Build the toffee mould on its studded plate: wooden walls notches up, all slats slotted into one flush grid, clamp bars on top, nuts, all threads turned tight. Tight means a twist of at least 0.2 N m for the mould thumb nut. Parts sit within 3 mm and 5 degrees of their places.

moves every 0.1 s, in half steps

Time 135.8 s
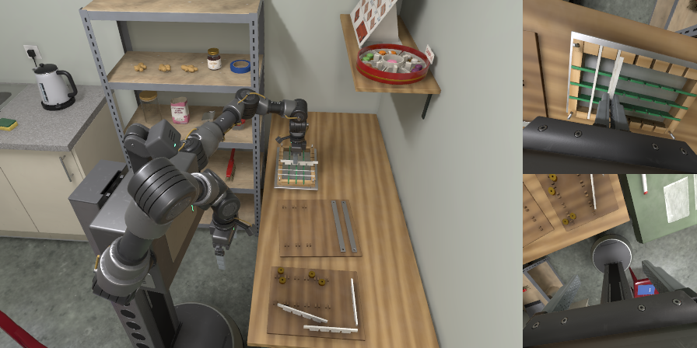C541 R470731430500600500478500403110e448621382 L536790609500600499509501600004e480703598

L491530562503500499500
L495532536
L497526517
L499518506
L500510500
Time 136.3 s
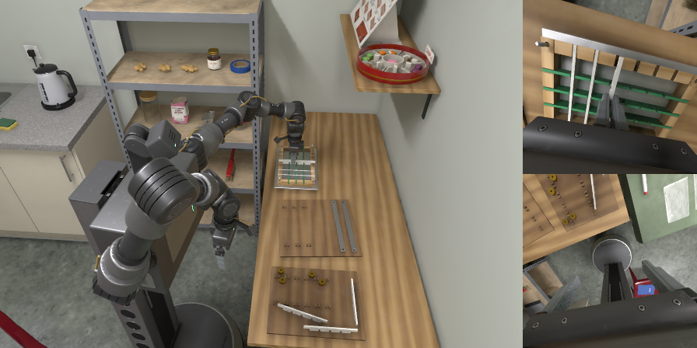C541 R470732430500600500478500403110e448621382 L535797616500600500509500600004e481705597

hold
hold
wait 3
L498498499
hold
hold
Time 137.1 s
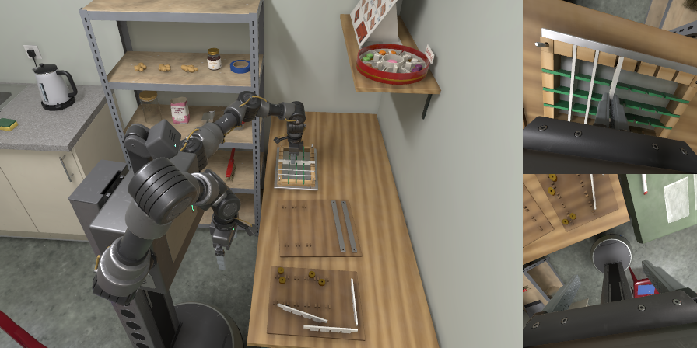C541 R470732430500600500478500403110e448621382 L535797616500600500509500600004e481705598

hold
L501500498
L501504498499500495500
L499506497500500493500
L497508501
L500510500
